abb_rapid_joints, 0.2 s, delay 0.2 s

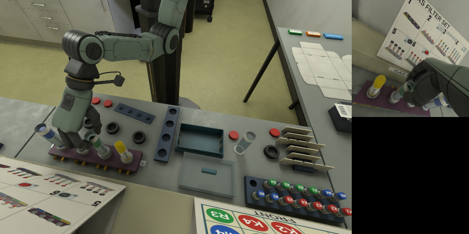R joints 81 26 91 5 -79 -7, 219 -647 167, 1 -2 -100, 29 -96 2, 27, tips 19 33 149, 31 79 150, 8 79 150, -14 52 68. Torso joints 755. Base. Camera 572 -648 622, -38 43 -82, 73 68 2
MoveAbsJ [81.2,26.5,90.5,5.4,-79.1,-7.1], vmax, fine, tool0;
g_MoveTo 26.9;
Set_thumb [19.0,33.1,148.5];
Set_index [30.7,79.3,149.8];
Set_middle [8.2,79.0,149.5];
Set_ring [-13.5,52.1,67.5];
Set_torso [755.0];
Set_base [0.0,0.0,0.0];

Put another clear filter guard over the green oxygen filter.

MoveAbsJ [81.3,25.9,90.0,5.4,-77.7,-7.3], vmax, fine, tool0;
g_MoveTo 12.5;
Set_thumb [20.3,46.1,145.6];
Set_index [29.7,72.5,148.0];
Set_middle [8.1,73.1,147.6];
Set_base [0.2,0.0,0.0];
